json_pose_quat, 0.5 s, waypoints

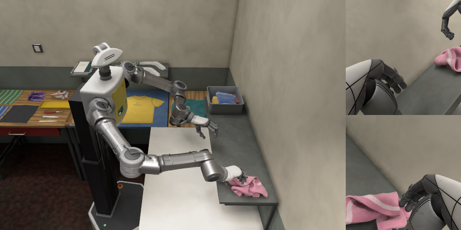R 814 -366 424, 23 16 -96, 80 53 28, 44, tips 14 21 134, 24 81 135, 6 81 135, -11 81 131. L 673 -55 428, 49 -11 -86, -84 19 -50, 61, tips 12 -12 134, 25 -90 135, 7 -90 135, -11 -90 131. Base. Camera 649 -1256 1485, -13 79 -61, 99 16 0
{"right": {"position": [0.814, -0.366, 0.424], "rotation": [0.063, 0.471, 0.871, 0.124], "gripper": 0.044, "thumb": [0.014, 0.021, 0.134], "index": [0.024, 0.081, 0.135], "middle": [0.006, 0.081, 0.135], "ring": [-0.011, 0.081, 0.131]}, "left": {"position": [0.673, -0.055, 0.428], "rotation": [0.163, -0.602, 0.755, -0.203], "gripper": 0.061, "thumb": [0.012, -0.012, 0.134], "index": [0.025, -0.090, 0.135], "middle": [0.007, -0.090, 0.135], "ring": [-0.011, -0.090, 0.131]}, "base": [0.000, 0.000, 0.000]}

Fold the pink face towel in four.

{"right": {"position": [0.845, -0.337, 0.414], "rotation": [0.059, 0.433, 0.891, 0.127], "thumb": [0.013, 0.021, 0.134]}, "left": {"gripper": 0.062, "thumb": [0.013, -0.012, 0.134]}}
